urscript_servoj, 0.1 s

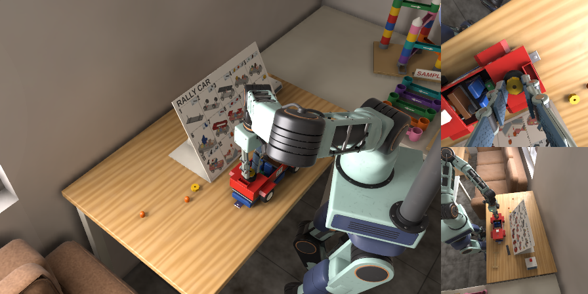R joints -62 61 -78 141 79 60 144, 334 -21 123, 0 0 -100, 61 80 0, 26. Torso joints 408. Base. Camera 192 845 1138, 18 -66 -73, -96 -28 1
servoj([-1.0746, 1.0677, -1.3544, 2.4525, 1.3831, 1.0540, 2.5196])
rq_move(208)
set_torso([0.408])
set_base([0.000, 0.000, 0.0000])

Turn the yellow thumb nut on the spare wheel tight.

servoj([-1.0744, 1.0691, -1.3542, 2.4494, 1.3826, 1.0554, 2.5312])
rq_move(189)
